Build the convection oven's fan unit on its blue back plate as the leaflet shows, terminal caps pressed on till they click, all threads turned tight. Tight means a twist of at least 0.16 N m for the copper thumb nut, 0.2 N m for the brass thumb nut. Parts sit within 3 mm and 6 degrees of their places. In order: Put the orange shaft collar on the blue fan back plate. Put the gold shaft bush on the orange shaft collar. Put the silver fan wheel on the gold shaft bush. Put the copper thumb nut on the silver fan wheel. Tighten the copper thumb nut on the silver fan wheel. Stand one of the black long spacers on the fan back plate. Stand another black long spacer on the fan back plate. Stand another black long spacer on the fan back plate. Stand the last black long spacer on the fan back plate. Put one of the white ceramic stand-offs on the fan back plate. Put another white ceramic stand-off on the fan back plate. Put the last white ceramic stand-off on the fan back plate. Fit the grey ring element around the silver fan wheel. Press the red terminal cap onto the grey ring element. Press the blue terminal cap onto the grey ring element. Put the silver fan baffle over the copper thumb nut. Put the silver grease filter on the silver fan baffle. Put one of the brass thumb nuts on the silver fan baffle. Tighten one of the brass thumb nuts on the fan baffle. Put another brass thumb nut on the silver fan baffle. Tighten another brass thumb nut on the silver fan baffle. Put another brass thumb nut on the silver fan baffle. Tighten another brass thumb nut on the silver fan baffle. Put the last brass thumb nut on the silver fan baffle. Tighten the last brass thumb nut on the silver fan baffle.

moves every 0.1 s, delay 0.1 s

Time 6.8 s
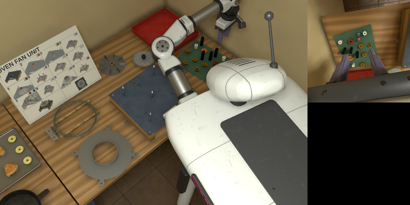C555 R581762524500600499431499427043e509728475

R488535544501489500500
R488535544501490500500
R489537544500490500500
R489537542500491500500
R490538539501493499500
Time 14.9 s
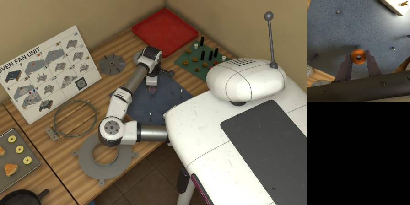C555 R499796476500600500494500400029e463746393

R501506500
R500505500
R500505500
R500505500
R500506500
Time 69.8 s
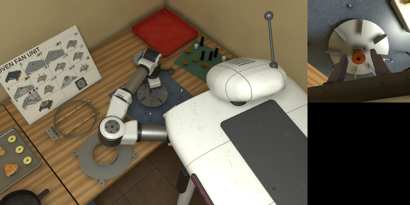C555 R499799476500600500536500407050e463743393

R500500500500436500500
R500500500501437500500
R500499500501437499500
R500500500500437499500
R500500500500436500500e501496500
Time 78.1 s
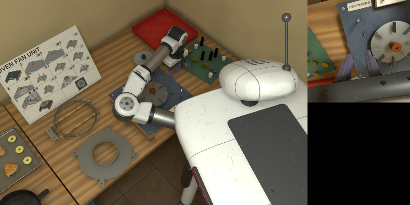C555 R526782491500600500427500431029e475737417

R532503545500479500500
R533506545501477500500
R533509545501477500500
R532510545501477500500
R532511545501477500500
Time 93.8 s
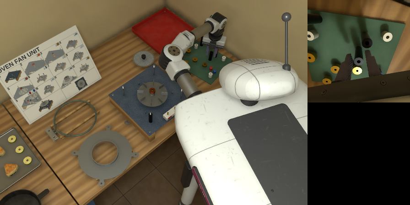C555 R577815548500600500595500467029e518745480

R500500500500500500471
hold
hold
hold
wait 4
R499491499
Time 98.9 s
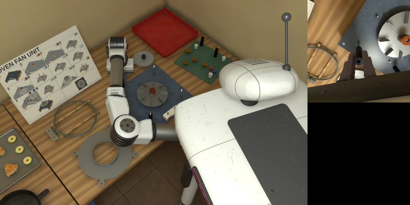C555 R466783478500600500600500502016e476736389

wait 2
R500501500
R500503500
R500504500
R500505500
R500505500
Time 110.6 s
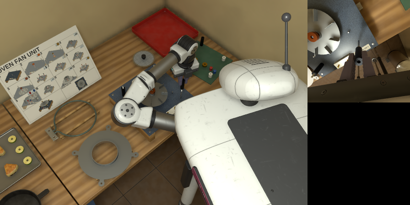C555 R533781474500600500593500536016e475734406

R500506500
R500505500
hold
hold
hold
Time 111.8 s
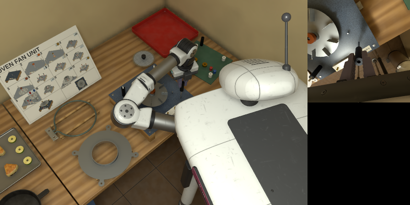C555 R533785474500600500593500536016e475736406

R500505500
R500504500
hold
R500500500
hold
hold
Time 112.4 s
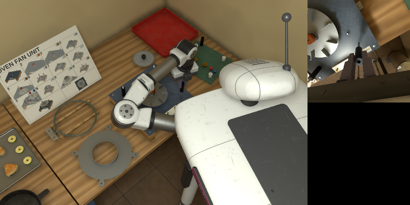C555 R533786474500600500593500536016e475736406

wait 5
R500499500
R500500499
R500501499
R500503500
R500504500
R500503500
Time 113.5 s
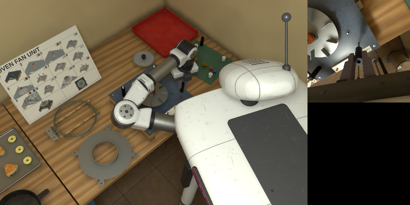C555 R533787474500600500593500536016e475736405

hold
hold
R500506501
R500513501
R500518500
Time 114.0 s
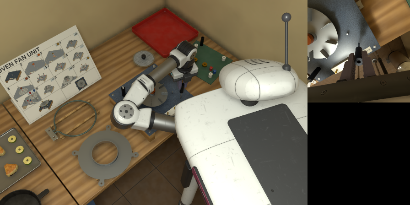C555 R533789474500600500593500536016e474737405

R501520500
R500520500
R500520500
R500516500
R500511500
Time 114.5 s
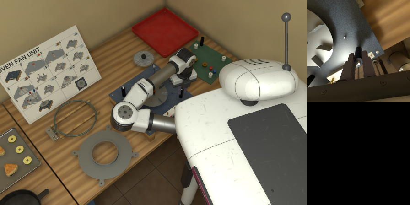C555 R533799474500600500593500536016e473741406

hold
hold
R500501500
hold
R500501500500500500510
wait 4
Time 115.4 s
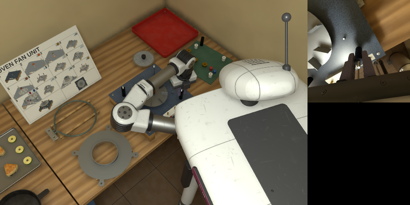C555 R533801474500600500593500536016e473742406

hold
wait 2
R500491500
R500480501500500500503
R501466504
R503458509
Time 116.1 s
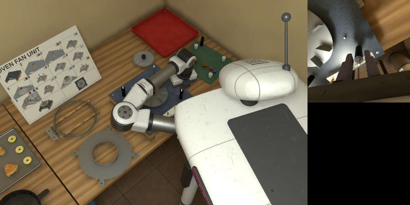C555 R533797474500600500593500536026e473740406

R509460523500499500500
R514468538500498500500
R518480549500496500500
R519489553500495499500e517490554
R519496554500494500500e519495554
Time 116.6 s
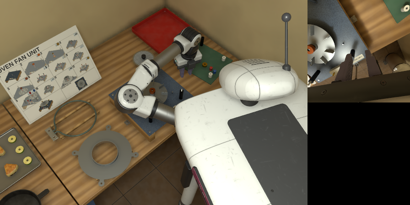C555 R538780488500600500592500539029e479729421

R519500554500494500500
R519503554501494500500
R519506555501494500500
R519509555501493500500
R519511554501493500500
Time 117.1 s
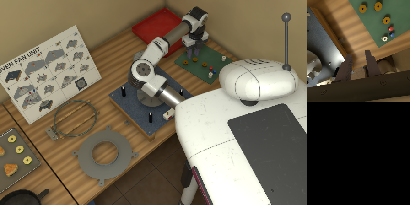C555 R548779516500600499588500548029e490728447

R518512554501493500500
R518514554500494500500
R518516553500494500500
R518517553501494500500
R518519552501494500500
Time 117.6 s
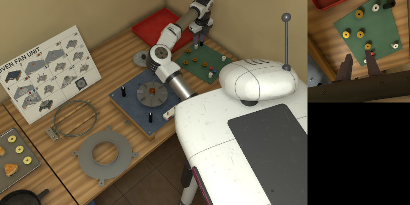C555 R557785543500600499582500558029e507732469

R517521552501494501500
R517525550501495501500
R516528547501496500500
R511530535
R506530522501499501500
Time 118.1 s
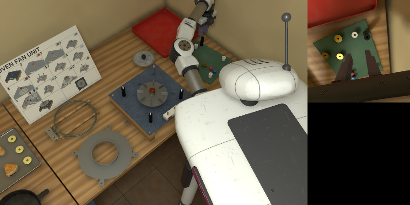C555 R567795569501600499576500565029e532742486

R502525510
R500518503
R499510501
hold
R500500500
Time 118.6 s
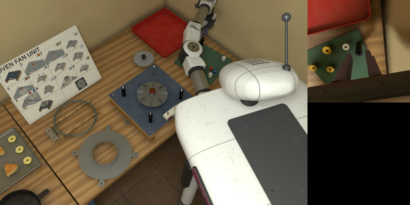C555 R568806575500600500575500566029e539749489

hold
R500500500
R500505500
R500511501
R500516501
R500517500
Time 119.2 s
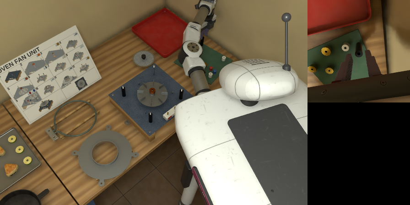C555 R568808575500600500575500566029e539750489

R500515500
R499511500
R500506500
hold
hold
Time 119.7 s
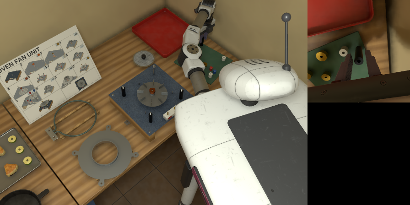C555 R568815575500600500575500566029e539753489

R500500500500500500471
hold
hold
hold
hold
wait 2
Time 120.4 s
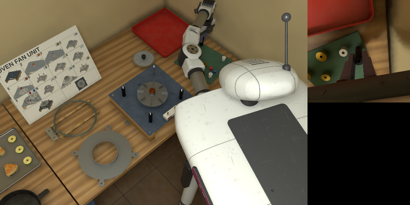C555 R568815575500600500575500566016e539753489

hold
R500491500
R499480499
R494466494
R487458487
R478456480500499499500
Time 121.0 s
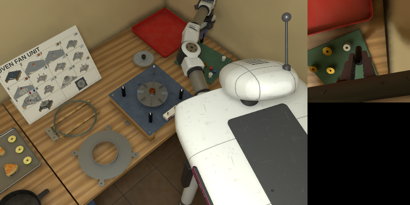C555 R567805573500600500575500566016e537749489

R472460474
R468465469499498500500
R466469466
R464472464499498500500
R462475463
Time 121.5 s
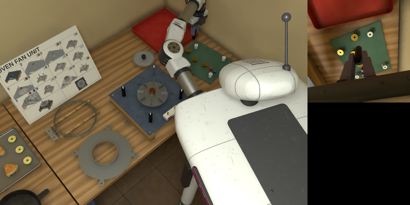C555 R552787559500600500574500567016e518736478

R461478462499498500500
R461481462
R461482462500498500500
R460484461
R459486461500498499500e470495458
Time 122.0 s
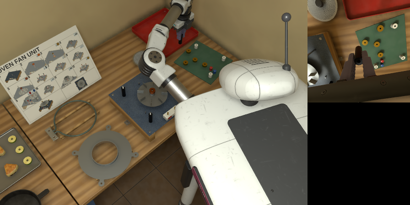C555 R532776539500600501572500570016e498728458

R459488461499498499500
R459491460
R459494460499499500500
R460498461
R463504464500499500500
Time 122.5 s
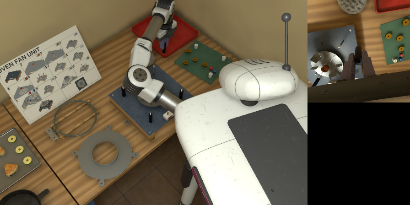C555 R511771519500600500570500571016e485726436

R474513474
R485520485
R495520495
R498515499
R500508500
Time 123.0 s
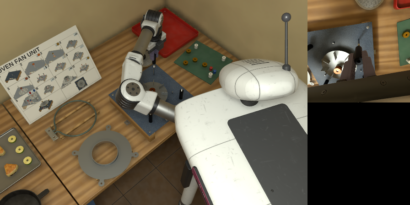C555 R502778509501600500569500572016e479729422

hold
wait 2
R500501501
R500502501
R500504501
R500505501
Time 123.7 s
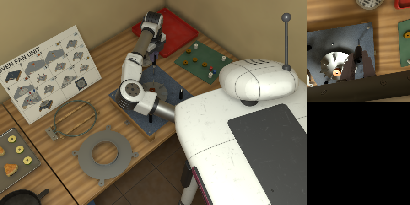C555 R502780510501600500569500572016e479730422

R500506500
R500506500
R500505500
hold
hold
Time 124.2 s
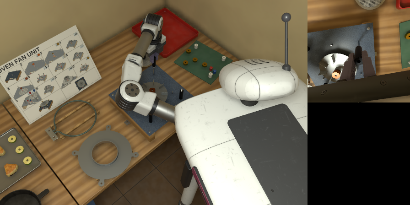C555 R501783510500600500569500572016e478731422

hold
R500501500
hold
R500503500
R501504500
R501505499
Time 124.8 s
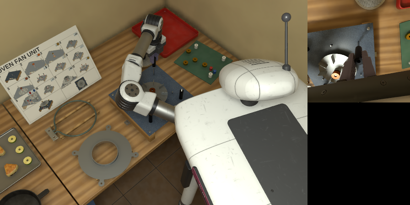C555 R502784510500600500569500572016e478732422

R500505500
R500505500
R500505500
R500504500
hold
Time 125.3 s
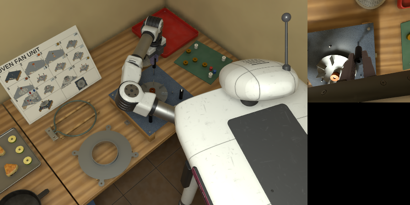C555 R502786510500600500569500572016e478732422

hold
R500502500
R500500500
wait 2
R500499500
hold
R499499500
R499501499
R500503499
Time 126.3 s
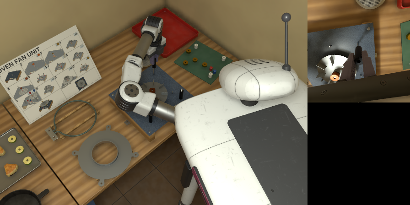C555 R502786510501600500569500572016e478732422

R500504500
hold
hold
R500500500
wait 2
R500507500
R501514500
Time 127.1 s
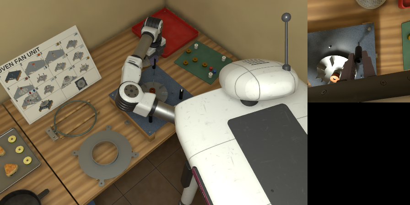C555 R501787510501600500569500572016e478733422

R501519500
R500520500
R500521500
R500520500
R500516500
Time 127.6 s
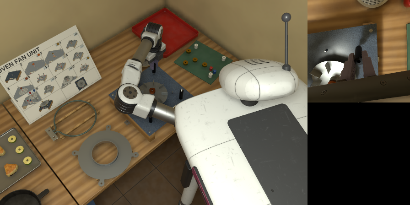C555 R502796510501600500569500572016e477737422

R500511500
R500505500
hold
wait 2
R500501500500500500510
hold
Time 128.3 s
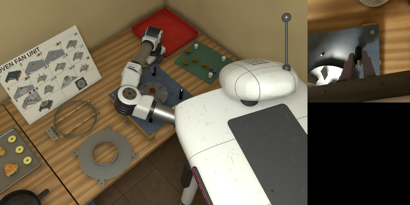C555 R502800510500600500569500572016e476739423

hold
hold
R500499500
hold
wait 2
R500491500
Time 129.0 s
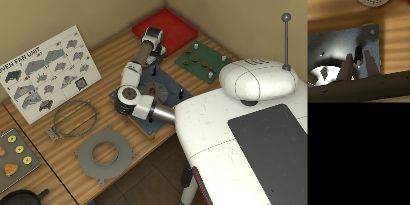C555 R502801510500600500569500572026e476739423

R501482500500500500505
R503470500
R508464501e505485503
R522467503500503500500e507486511
R538478505500507500500e508489517
